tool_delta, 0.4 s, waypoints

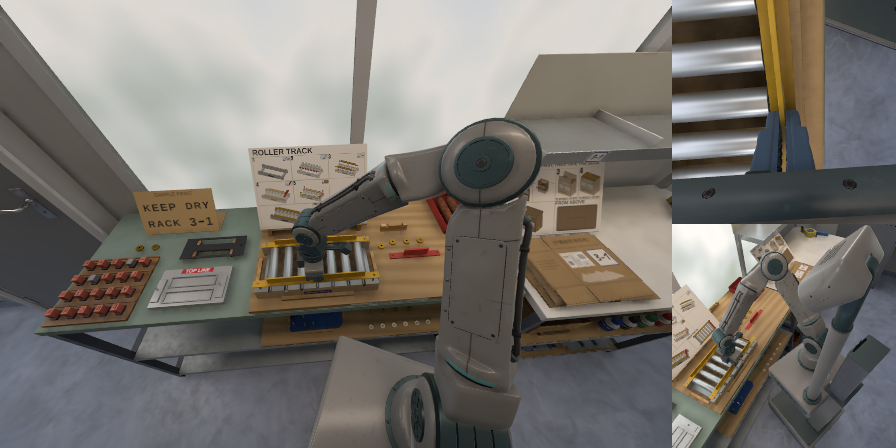R -59 611 337, 0 100 -1, 8 -1 -100, 3. Base. Head 18 48. Camera 733, 0 74 67, 100 0 0

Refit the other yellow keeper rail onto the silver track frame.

R500500508500500501497 B500500500
